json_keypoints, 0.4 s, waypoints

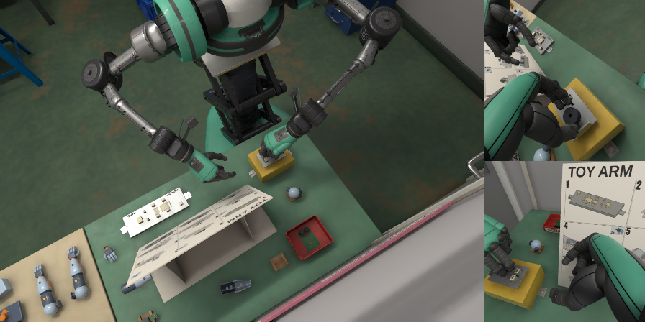R 403 -261 153, 1 65 -76, 100 -1 0, 26, tips 15 18 124, 15 76 125, 6 43 74, -10 40 66, -21 39 59. L 410 -94 105, 1 2 -100, 21 98 2, 31, tips 16 -23 124, 23 -69 126, 6 -69 125, -10 -41 59, -22 -41 53. Base. Camera 789 -367 1070, -38 15 -91, 49 87 -6
{"right": {"points": [402.2, -339.7, 243.3, 380.1, -260.9, 152.5, 426.6, -261.4, 152.7], "thumb": [15.3, 18.0, 124.3], "index": [15.0, 75.8, 125.3], "middle": [6.5, 43.3, 74.4], "ring": [-9.6, 39.8, 66.2], "little": [-21.3, 39.2, 59.5]}, "left": {"points": [408.8, -96.3, 224.9, 415.6, -68.8, 105.5, 404.8, -119.1, 104.4], "thumb": [16.0, -22.5, 124.4], "index": [23.3, -69.0, 125.7], "middle": [6.4, -69.1, 125.1], "ring": [-9.8, -41.2, 58.7], "little": [-21.9, -40.6, 53.4]}, "base": [0.0, 0.0, 0.000]}

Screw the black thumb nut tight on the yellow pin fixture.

{"right": {"points": [402.6, -338.1, 243.7, 380.3, -260.3, 152.2, 426.6, -260.7, 152.3], "thumb": [15.4, 18.1, 124.4], "index": [15.0, 75.4, 125.3], "middle": [6.5, 43.3, 74.5], "ring": [-9.6, 39.8, 66.3], "little": [-20.8, 39.4, 59.5]}, "left": {"points": [409.5, -96.0, 224.9, 398.3, -72.0, 105.1, 422.8, -117.1, 104.8], "thumb": [15.8, -23.9, 124.4], "index": [23.2, -69.3, 125.7], "middle": [6.4, -69.9, 125.1], "ring": [-9.8, -40.1, 64.6], "little": [-20.8, -38.7, 59.4]}, "base": [-0.3, 0.3, 0.001]}
